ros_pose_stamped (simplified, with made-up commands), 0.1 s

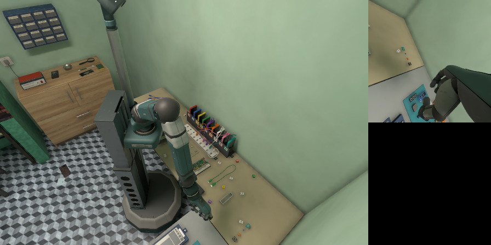R 384 -406 216, -14 -22 -97, 84 -54 0, 17, tips 17 24 107, 17 70 108, 6 44 74. Base. Camera 300 -737 1249, -1 69 -73, 100 4 1
pose: {position: {x: 0.3837, y: -0.4060, z: 0.2161}, orientation: {x: 0.871, y: 0.475, z: -0.113, w: 0.063}}
gripper: {position: 0.0173}
thumb: {thumb_x: 0.0170, thumb_y: 0.0245, thumb_z: 0.1065}
index: {index_x: 0.0169, index_y: 0.0700, index_z: 0.1077}
middle: {middle_x: 0.0058, middle_y: 0.0436, middle_z: 0.0743}
base: {forward: 0.0000, left: 0.0000, turn_left: 0.000}

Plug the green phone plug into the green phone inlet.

pose: {position: {x: 0.3829, y: -0.4059, z: 0.2166}, orientation: {x: 0.871, y: 0.475, z: -0.112, w: 0.063}}
thumb: {thumb_x: 0.0167, thumb_y: 0.0239, thumb_z: 0.1066}
index: {index_x: 0.0165, index_y: 0.0699, index_z: 0.1076}
middle: {middle_x: 0.0057, middle_y: 0.0436, middle_z: 0.0744}
base: {forward: 0.0323, left: 0.0012, turn_left: 0.083}
